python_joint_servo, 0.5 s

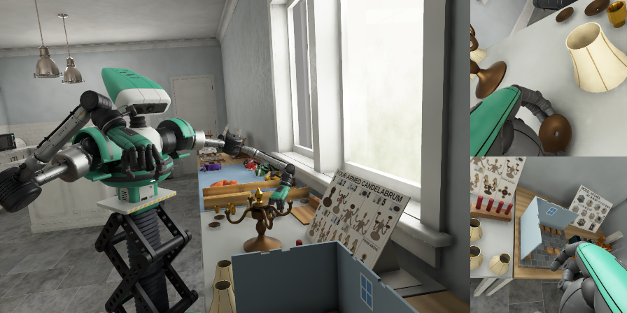R joints 47 73 -6 118 80 -95 21, 436 -335 384, -1 0 -100, 98 18 -1, 40, tips 15 9 117, 15 85 118, 6 43 74, -10 40 66, -22 39 59. L joints 69 65 -89 57 127 -82 -123, 418 450 16, 0 1 -100, 25 97 1, 48, tips 15 -15 125, 24 -78 125, 6 -77 125, -10 -40 59, -21 -40 53. Torso joints 279. Base. Camera 1044 -833 538, -54 83 -16, 84 54 -8
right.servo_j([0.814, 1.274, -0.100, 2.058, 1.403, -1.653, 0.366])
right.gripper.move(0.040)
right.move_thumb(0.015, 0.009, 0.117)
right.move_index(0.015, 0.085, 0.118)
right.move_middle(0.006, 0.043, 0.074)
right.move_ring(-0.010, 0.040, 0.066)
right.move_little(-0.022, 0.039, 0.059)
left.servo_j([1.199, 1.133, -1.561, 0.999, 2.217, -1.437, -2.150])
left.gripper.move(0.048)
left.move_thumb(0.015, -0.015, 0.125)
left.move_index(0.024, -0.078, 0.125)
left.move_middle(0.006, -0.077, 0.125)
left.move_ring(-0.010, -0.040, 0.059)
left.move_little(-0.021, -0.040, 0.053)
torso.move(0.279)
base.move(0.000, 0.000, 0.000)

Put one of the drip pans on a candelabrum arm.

right.servo_j([0.816, 1.273, -0.101, 2.057, 1.403, -1.654, 0.366])
right.gripper.move(0.041)
right.move_index(0.015, 0.084, 0.118)
right.move_middle(0.006, 0.044, 0.073)
right.move_little(-0.021, 0.039, 0.059)
left.servo_j([1.253, 1.194, -1.521, 1.109, 2.200, -1.463, -2.032])
left.gripper.move(0.034)
left.move_thumb(0.016, -0.030, 0.123)
left.move_index(0.024, -0.069, 0.125)
left.move_middle(0.006, -0.070, 0.124)
left.move_ring(-0.011, -0.042, 0.057)
left.move_little(-0.021, -0.041, 0.052)
